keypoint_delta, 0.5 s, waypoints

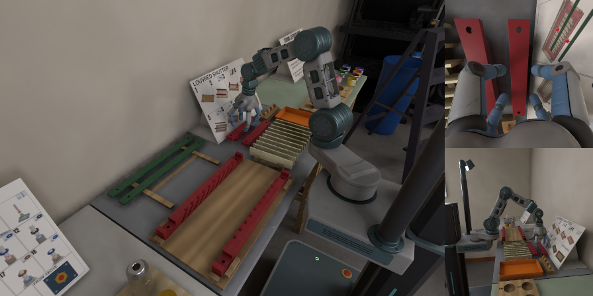R 103 640 1081, -8 100 6, -17 -7 98, 74, tips 0 -46 158, 46 0 157, 0 46 157, -46 0 157. Base. Camera 696, 0 59 81, 100 -1 0

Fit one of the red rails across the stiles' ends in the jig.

R501523500499499505500500496t500500500m500501501r500500500 B500500500
